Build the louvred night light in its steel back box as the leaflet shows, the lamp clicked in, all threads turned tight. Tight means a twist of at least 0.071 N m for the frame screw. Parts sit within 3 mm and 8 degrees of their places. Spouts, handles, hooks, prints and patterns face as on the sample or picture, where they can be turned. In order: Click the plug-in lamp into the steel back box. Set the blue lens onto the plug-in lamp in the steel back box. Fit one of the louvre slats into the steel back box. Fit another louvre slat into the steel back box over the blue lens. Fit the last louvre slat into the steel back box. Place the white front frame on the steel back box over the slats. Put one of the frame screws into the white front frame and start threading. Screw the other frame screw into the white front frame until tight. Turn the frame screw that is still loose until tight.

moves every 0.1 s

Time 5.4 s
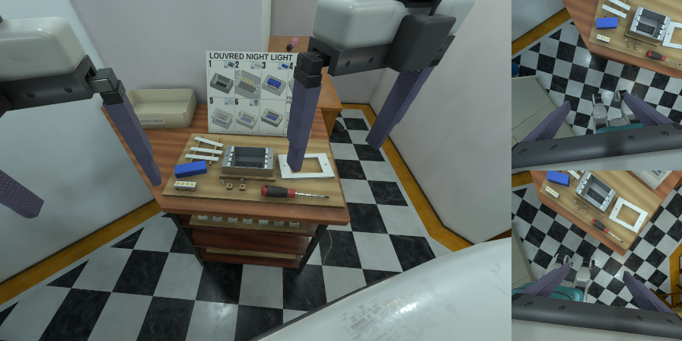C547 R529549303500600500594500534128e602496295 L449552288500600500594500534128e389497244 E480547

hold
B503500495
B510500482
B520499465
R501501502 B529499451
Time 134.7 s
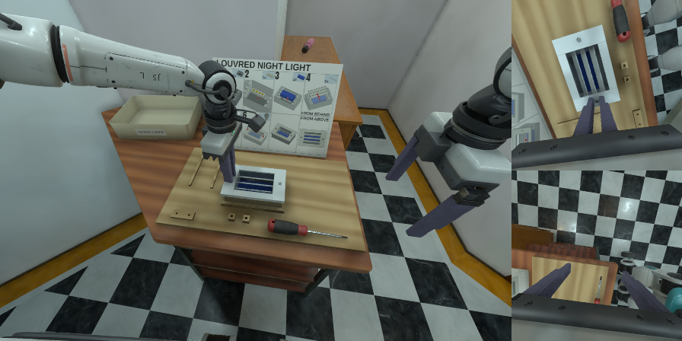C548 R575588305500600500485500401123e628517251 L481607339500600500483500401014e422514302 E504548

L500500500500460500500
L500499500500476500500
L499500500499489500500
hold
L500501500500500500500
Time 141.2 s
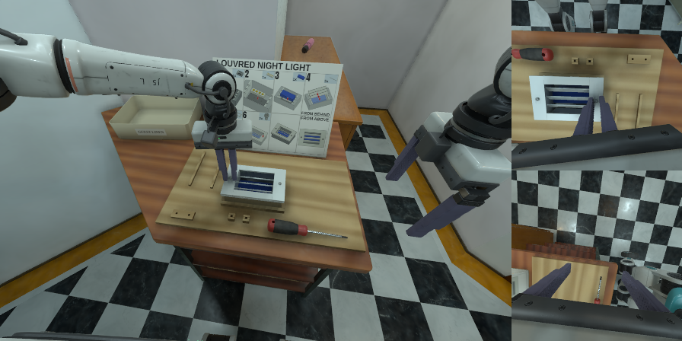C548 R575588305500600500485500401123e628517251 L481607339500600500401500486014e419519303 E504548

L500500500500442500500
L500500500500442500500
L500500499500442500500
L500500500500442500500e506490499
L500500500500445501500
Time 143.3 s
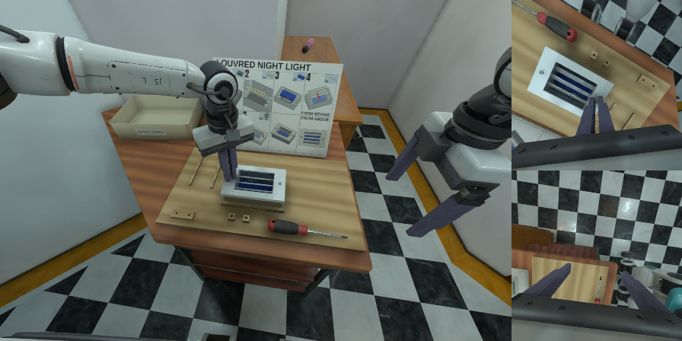C548 R575587305500600500485500401123e628517251 L481607339499600499408499461008e420519303 E504548

L500500501500559499500
L500500501501558499500
L500500501501558499500
L500500501500558500500
L501500501500558500500
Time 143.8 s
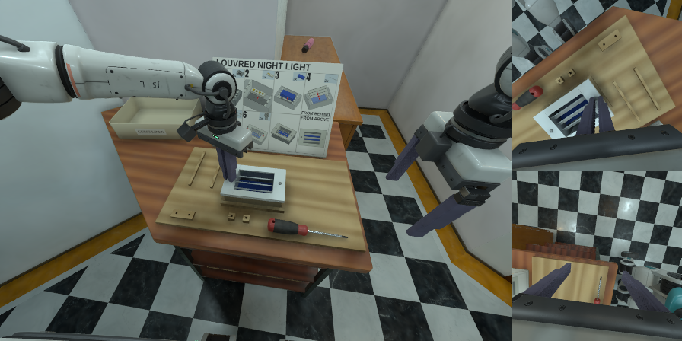C548 R575587305500600500485500401123e628517251 L481607339499600500424500565008e418522303 E504548

L501500501500558499500e498503500
L501500501500559499500
L501500501500559499500
L501500500500558499500
L501500500500558499500
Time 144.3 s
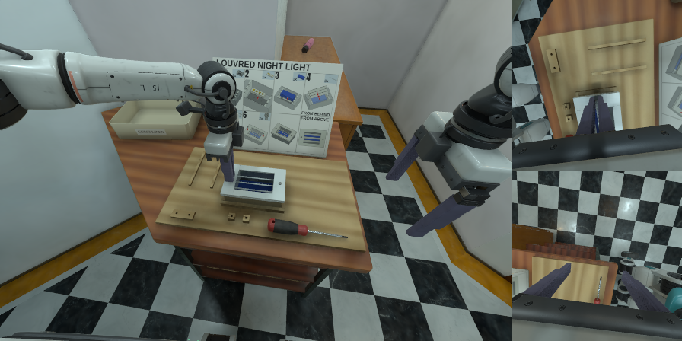C548 R575587305500600500485500401123e628517251 L481607339500600500525500597008e417525303 E504548

L501500500500559500500
L501500500500559500500e500501500
L501500500500558500500
L501500500500558500500
L501500500500558499500
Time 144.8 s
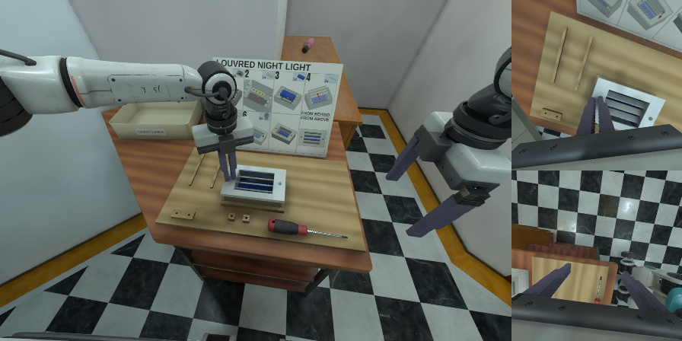C548 R575587305500600500485500401123e628517251 L481607339500600500598500521008e417527303 E504548

L500500499500559499500
L500500499500559500500
L500500500500555500500e500500500
L500500500500541500500
L500500500500525500500
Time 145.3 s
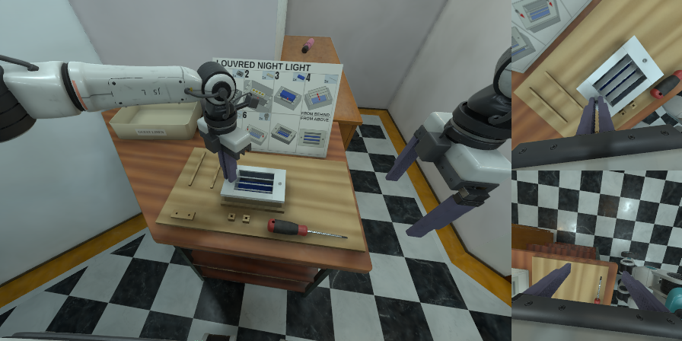C548 R575588305500600500485500401123e628518251 L481608339500600500571500429008e416529303 E504548

L500500500500511500500
L500500500500503500500
hold
hold
L500500500500499500510
L500500500500498500506
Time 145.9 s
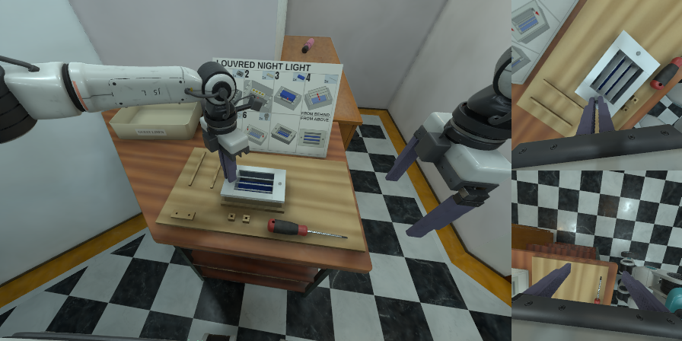C548 R575588305500600500485500401123e628518251 L481608339500600500564500423008e416529303 E504548

L500500500500492500500
L500500500500483500500
L500500500500466500500
L500500500500450500500
L500500500500443500500
